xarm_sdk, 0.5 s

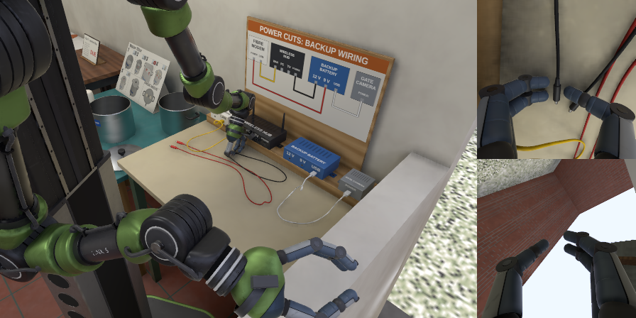R 531 -202 459, 93 35 -8, -26 81 53, 22, tips 0 -20 146, 12 19 147, -12 19 147. L 148 631 0, 1 5 -100, -26 -96 -5, 19, tips 0 18 128, 12 -18 130, -12 -18 130. Base. Camera 458 -499 865, -20 77 -61, 96 27 2
right.set_servo_cartesian([531.3, -202.1, 458.6, 98.1, 57.9, 117.7])
right.set_gripper_position(150)
right.move_thumb(0.0, -20.4, 145.7)
right.move_index(11.5, 19.0, 146.7)
right.move_middle(-11.5, 18.7, 146.9)
left.set_servo_cartesian([148.2, 631.0, 0.0, -177.1, 0.2, -15.1])
left.set_gripper_position(130)
left.move_thumb(0.0, 18.4, 127.8)
left.move_index(11.5, -17.8, 130.4)
left.move_middle(-11.5, -18.1, 130.3)
base.move(0.0, 0.0, 0.0)

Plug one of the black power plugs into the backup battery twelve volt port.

right.set_servo_cartesian([531.2, -202.3, 458.4, 98.1, 57.9, 117.7])
right.set_gripper_position(149)
right.move_thumb(0.0, -20.5, 145.6)
right.move_index(11.5, 18.3, 146.5)
right.move_middle(-11.5, 18.2, 147.0)
left.set_servo_cartesian([147.8, 630.4, -6.8, -176.8, 0.2, -15.2])
left.set_gripper_position(85)
left.move_thumb(0.0, 16.5, 129.7)
left.move_index(11.5, -13.4, 130.4)
left.move_middle(-11.5, -14.1, 130.3)
base.move(-0.1, 0.0, 0.0)
